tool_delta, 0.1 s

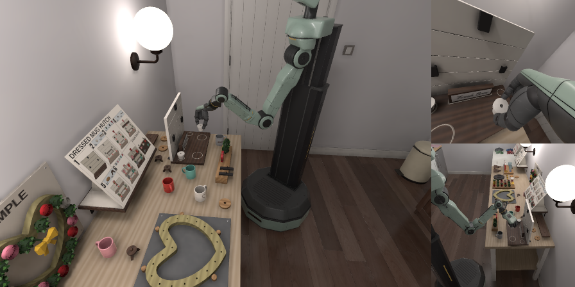R -98 742 1245, -15 98 -14, -65 1 76, 22, tips 19 28 149, 20 83 150, 8 54 75, -13 51 68. Base. Camera 896, 0 58 81, 100 1 0

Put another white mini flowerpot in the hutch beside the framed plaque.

R493552513497501508485t501513497i502487497m500500500r500500500 B500500500
